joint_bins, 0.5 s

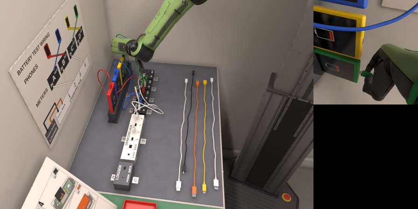R joints -39 56 59 -67 63, -31 -751 170, -84 -32 -43, 35 -94 1, 0, tips 13 39 105, 19 54 108, 7 45 63, -10 43 56. Torso joints 929. Base. Camera 786 -200 824, -62 -30 -73, -43 90 0

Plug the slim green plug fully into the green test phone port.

124 130 130 127 131 0 128 128 128 128 128 128 128 128 128 128 128 128 128 128 128 128
